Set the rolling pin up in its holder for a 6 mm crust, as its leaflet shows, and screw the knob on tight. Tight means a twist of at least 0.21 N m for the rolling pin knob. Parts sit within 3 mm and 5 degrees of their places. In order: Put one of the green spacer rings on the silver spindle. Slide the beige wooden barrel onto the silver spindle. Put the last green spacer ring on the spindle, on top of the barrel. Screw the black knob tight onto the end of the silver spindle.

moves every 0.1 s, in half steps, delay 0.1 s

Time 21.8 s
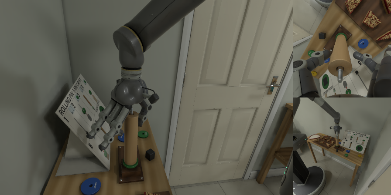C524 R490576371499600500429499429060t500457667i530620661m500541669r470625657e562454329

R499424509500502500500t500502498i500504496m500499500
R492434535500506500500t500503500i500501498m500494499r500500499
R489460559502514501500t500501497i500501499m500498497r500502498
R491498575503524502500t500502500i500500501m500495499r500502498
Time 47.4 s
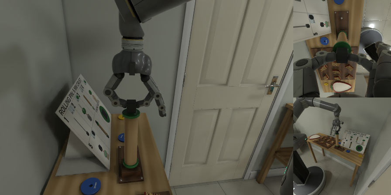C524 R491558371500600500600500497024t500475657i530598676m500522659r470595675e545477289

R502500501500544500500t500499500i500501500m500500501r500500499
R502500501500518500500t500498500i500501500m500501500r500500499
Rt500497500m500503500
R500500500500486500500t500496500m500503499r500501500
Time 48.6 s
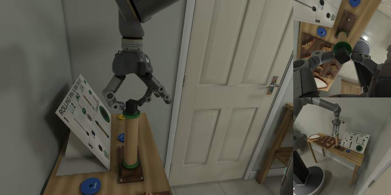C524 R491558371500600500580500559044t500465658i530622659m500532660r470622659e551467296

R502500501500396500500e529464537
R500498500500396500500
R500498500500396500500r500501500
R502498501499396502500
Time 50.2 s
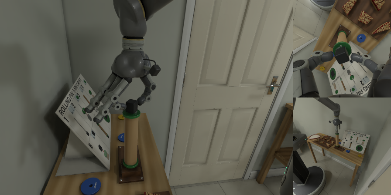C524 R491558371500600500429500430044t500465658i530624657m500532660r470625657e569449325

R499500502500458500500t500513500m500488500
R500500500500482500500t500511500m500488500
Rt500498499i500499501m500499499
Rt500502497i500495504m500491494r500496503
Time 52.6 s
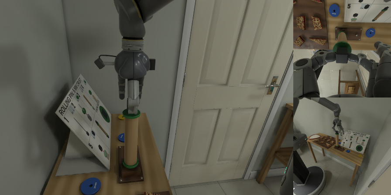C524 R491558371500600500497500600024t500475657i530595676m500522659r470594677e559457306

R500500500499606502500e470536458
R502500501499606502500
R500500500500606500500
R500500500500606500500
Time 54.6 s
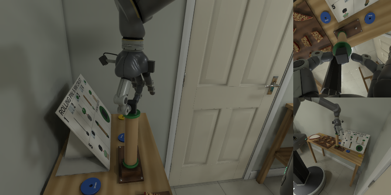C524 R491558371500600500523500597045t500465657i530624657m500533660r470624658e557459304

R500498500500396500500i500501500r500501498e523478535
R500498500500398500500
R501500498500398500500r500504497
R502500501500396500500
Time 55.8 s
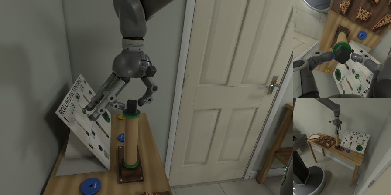C524 R491558371500600500420500440045t500465658i530625657m500533660r470622659e569449324

R502500501500400500500
R500500500500418500500t500510500m500492500r500502498
R498500499500450500500t500514500m500488500
R500500500500476500500m500488500
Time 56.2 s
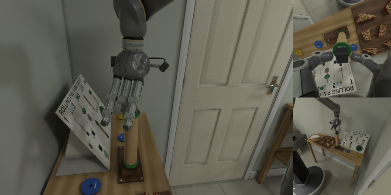C524 R491558371500600500481500402041t500467658i530625657m500531660r470622659e571449329

Rt500499500m500501500
Rt500498498i500498502m500496497r500501499
Rt500504496i500494505m500487493r500498501
Rt500510494i500493506m500480490r500495504
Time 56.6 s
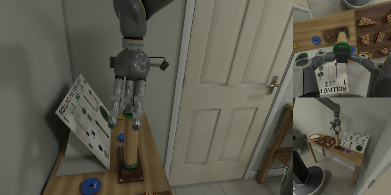C524 R491558371500600500492500400029t500473658i530624657m500525660r470621660e571449330

R500498500i500492506m500484492r500493505
R500498500500508500500t500514495i500492506m500481492r500495504
R500498500500524500500i500492506r500497502e493502489
R500500500500550500500i500492505m500481491r500499500
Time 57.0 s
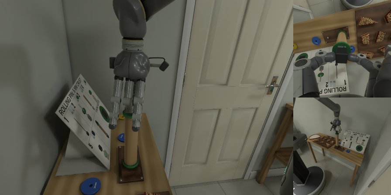C524 R491558371500600500490500401024t500474657i530615665m500521658r470610669e571449329

R500500500500578500500i500492505m500480490r500499501
R502500501500596500500i500492505r500496502
R500500500500602500500i500492505r500494503
R500500500500602500500i500493504r500496502e487506475
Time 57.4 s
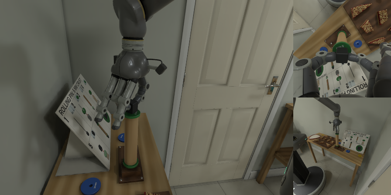C524 R491558371500600500439500421024t500475657i530605671m500522659r470608670e570449326

R500500500500602500500i500496502r500495503
R501500498500602500500r500494503
R503500499500604500500i500498501r500495502
R500500500500606500500e483510471
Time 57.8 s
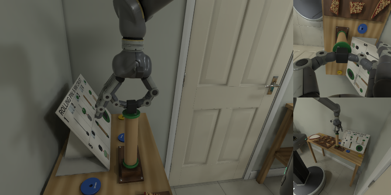C524 R491558371500600500401500489024t500475657i530599675m500522659r470601674e567450321

R500500500500606500500r500497501
R500500500500606500500
R500500500500606500500
R500500500500608500500e478518463
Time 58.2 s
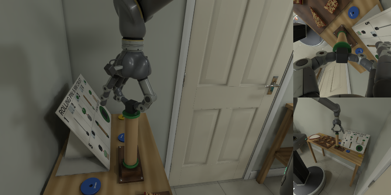C524 R491558371500600500425500566024t500475657i530598676m500522659r470596676e564453315

R501500498500608500500
R499500497500606500500
R500500500499606502500e473528460
R499500502499606502500
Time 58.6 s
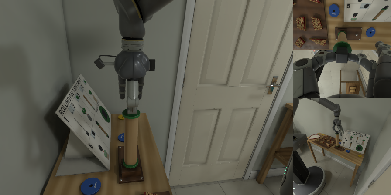C524 R491558371500600500499500600024t500475657i530598676m500522659r470596676e559457307

R500500500500606500500
R500500500500606500500
R500500500500606500500e465546457
R500500500500606500500
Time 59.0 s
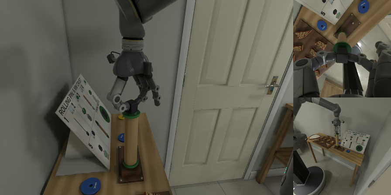C524 R491558371500600500574500568024t500475657i530598676m500522659r470596676e552465297

R500500500500606500500
R500500500500596500500t500508496m500486494
R500500500500564500500t500502499m500496499
R500500500500532500500t500499500m500501500
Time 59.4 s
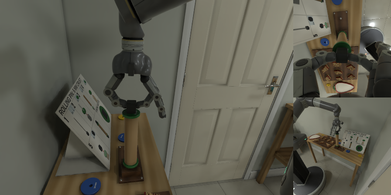C524 R491558371500600500600500494024t500475657i530598676m500522659r470596676e545476289

R502500501499512502500t500498500m500502500
R502500501500498500500t500497500m500503500
R502500501500480500500t500495500i500503498m500505500r500504498
R500500500500458500500t500491500i500515491m500509500r500515492
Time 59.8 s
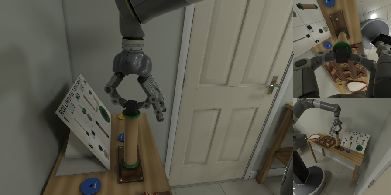C524 R491558371500600500598500480029t500473658i530598676m500525660r470596676e544478288

R502500501500428500500t500494500i500520487m500507500r500517491
R502500501500404500500m500504500r500516490e528454531
R500498500500396500500i500513490r500514489
R500498500500396500500i500509493r500511491
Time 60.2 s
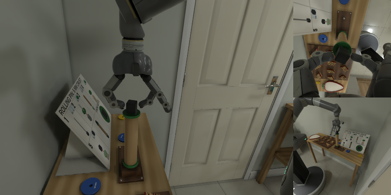C524 R491558371500600500595500532044t500466657i530615665m500533660r470612667e548470293

R500498500500396500500r500508493
R500500500500396500500
R500500500500396500500i500501499e527470536
R500498500500396500500r500501499
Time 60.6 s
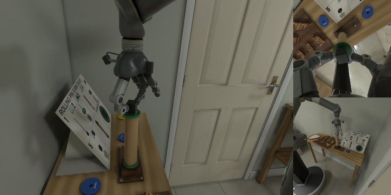C524 R491558371500600500541500591044t500465657i530624657m500533660r470623658e556460302

R500498500500396500500
R502498501500396500500
R502500501500396500500e520482532
R500500500500398500500
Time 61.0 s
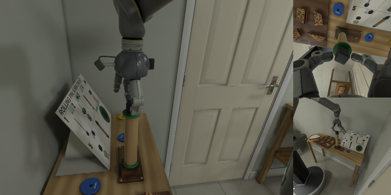C524 R491558371500600500461500592044t500465657i530625657m500533660r470624657e561455311

R501500498500398500500
R502498501500396500500
R502498501500396500500e513492525
R500500500500396500500
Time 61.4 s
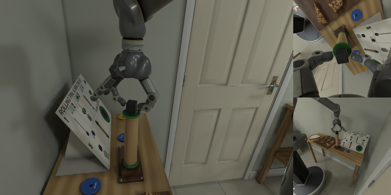C524 R491558371500600500406500535044t500465657i530625657m500533660r470624657e566451318

R498502499500396500500
R501500503500398500500
R502500501500398500500
R500498500500396500500e508496517
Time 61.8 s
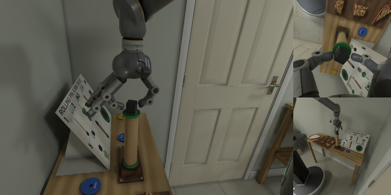C524 R491558371500600500410500456044t500465657i530625657m500533660r470624657e568450324

R500498500500396500500
R500500500500406500500t500507500m500494500
R500500500500438500500t500513500m500488500
R500500500500468500500t500512500m500488500
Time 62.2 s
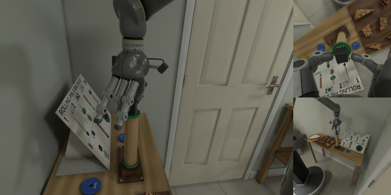C524 R491558371500600500468500405042t500467657i530625657m500532660r470624657e571449328

R500500500500488500500t500507500m500493500
Rt500500499i500497502m500495497r500498502
Rt500504496i500493506m500487492r500496504
Rt500509493i500493506m500480488r500493506
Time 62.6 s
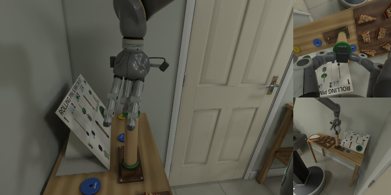C524 R491558371499600500483500402026t500475658i530624658m500524661r470624657e571449329

Rt500510494i500492506m500482490r500492506
R500498500500504500500t500513495i500492506m500480491r500492506
R500498500500520500500i500492506r500492506
R500500500500542500500i500492505r500492505
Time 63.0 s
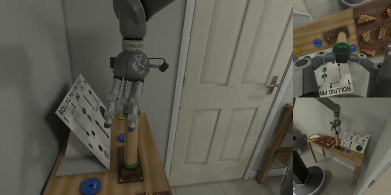C524 R491558371500600500481500402024t500475656i530614665m500522659r470616664e571449329

R500500500500570500500i500492505m500480490r500492505
R501500498500592500500i500492505r500492505e489504476
R500502500500600500500i500492505r500492505
R501500498500602500500i500493504r500492504
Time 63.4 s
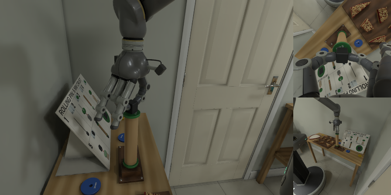C524 R491558371500600500435500424024t500475657i530605671m500522659r470606670e569449326

R500500500500602500500i500496502r500492504
R500500500500602500500e485508474
R501500498500604500500
R501500498500606500500i500498500r500498501
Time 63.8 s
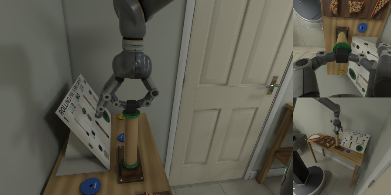C524 R491558371500600500400500503024t500475657i530598675m500522659r470596676e566451319

R502500501500606500500
R500500500500606500500i500498501e480514468
R498500499500606500500
R498500499500606500500
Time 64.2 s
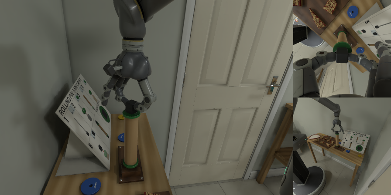C524 R491558371500600500428500569024t500475657i530596675m500522659r470595676e563453314

R500500500499606502500e478520463
R502500501499606502500
R501500498500606500500
R500500500500608500500
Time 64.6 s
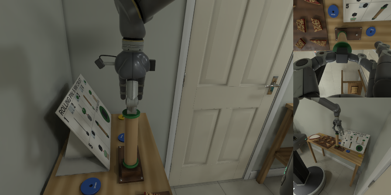C524 R491558371500600500502500600024t500475657i530596676m500522659r470595676e559457306

R500500500500608500500e468538457
R500500500500606500500
R500500500500606500500
R502500501500606500500
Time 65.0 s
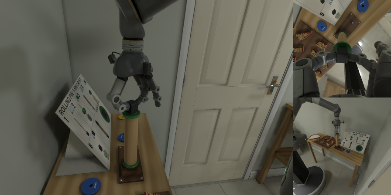C524 R491558371500600500576500565024t500475657i530596676m500522659r470595676e552465297

R500500500500606500500e464556463
R500500500500602500500t500510496i500499500m500483492
R500500500500574500500t500504498m500493497
R500500500500540500500t500499500i500501500m500500501
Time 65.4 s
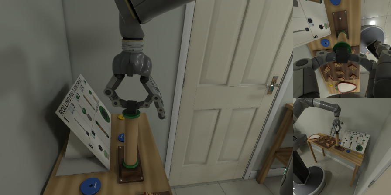C524 R491558371500600500599500488024t500475657i530595676m500522659r470595676e545477289

R502500501500516500500t500498500i500501500m500501500
R500500500t500497500m500502500
R500500500500486500500t500496500m500503499
R500500500500466500500t500491500i500513493m500509500r500513493
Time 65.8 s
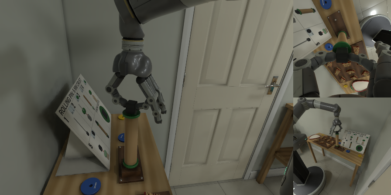C524 R491558371500600500595500470029t500473657i530596676m500525660r470595676e543480287

R502500501498436499500t500493500i500517490m500509500r500517491
R502500501500408500500i500516490m500505500r500519488
R501498503500396500500i500514490m500501500r500516489
R500498500500396500500t500499501i500513490r500513490e530454535
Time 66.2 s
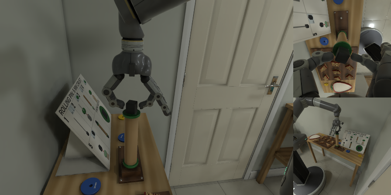C524 R491559371500600500599500517044t500466657i530611668m500533660r470611668e547472292

R500500500500396500500
R501500498500396500500i500505495
R502498501499398502500r500502498
R502498501500398500500e526470537
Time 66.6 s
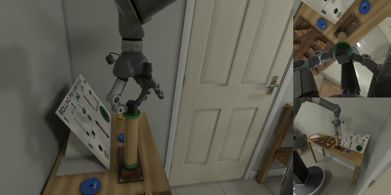C524 R491559371500600500555500584045t500465658i530623658m500533660r470623658e554462301

R500500500500396500500
R498500499500396500500
R502498501500396500500i500501500
R502498501500396500500e519484531
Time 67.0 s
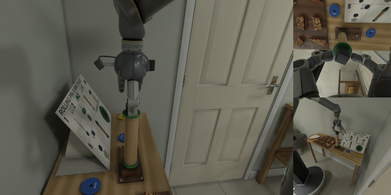C524 R491559371500600500476500597045t500465658i530624657m500533660r470624657e560455310

R500500500500398500500
R499500497500398500500
R500500500500396500500
R502498501500396500500e511492524
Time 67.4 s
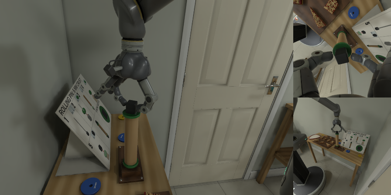C524 R491559371500600500413500549045t500465658i530625657m500533660r470624657e565452317

R502500501500396500500
R500500500500396500500
R500500500500398500500
R502500501500398500500
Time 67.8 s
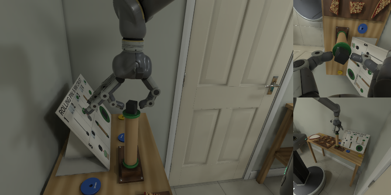C524 R491559371500600500405500470045t500465658i530625657m500533660r470624657e568450323

R500500500500396500500
R500500500500400500500t500501500m500497500e505498515
R499500502500428500500t500510500m500489500
R500500500501460498500t500513500m500488500
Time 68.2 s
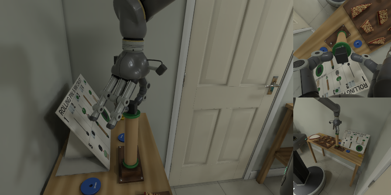C524 R491558371499600500455500411044t500465658i530625657m500532660r470624657e570449327

R500500500501482498500t500512500m500489500
R500500500t500505500m500500501
Rt500500498i500498502m500493496r500498502
Rt500504495i500495505m500484491r500493506
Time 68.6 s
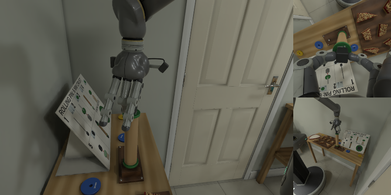C524 R491558371500600500473500404026t500475659i530625657m500524661r470624657e570449328

Rt500509493i500491507m500478487r500493506
Ri500491507m500481489r500492506
Rt500513494i500492506m500479490r500492506
R500498500499508502500i500492505r500492506
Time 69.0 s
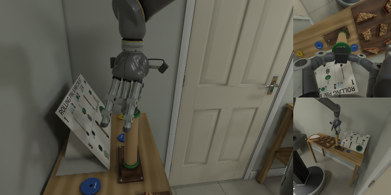C524 R491559371500600500473500404024t500474657i530616664m500521659r470617663e570449328

R500498500500524500500i500492505r500492505
R502500501500546500500i500492505r500492505
R500500500500574500500i500492505r500492505
R502500501500596500500i500492505r500492505
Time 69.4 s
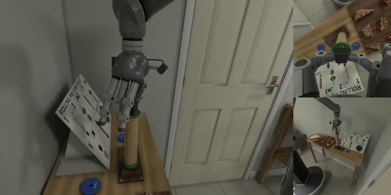C524 R491559371500600500455500411024t500474657i530607670m500521659r470607670e570449327

R500500500500604500500i500493504r500493504e490504475
R500500500500604500500
R501500498500604500500
R502500501500604500500
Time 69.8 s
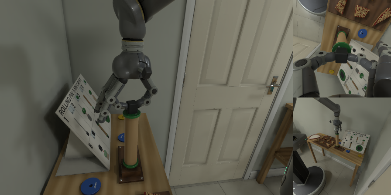C524 R490559371500600500405500468024t500474657i530598675m500521659r470599675e568450323

R502500501500604500500e486510470
R501500498500606500500
R501500498500606500500
R500500500500604500500
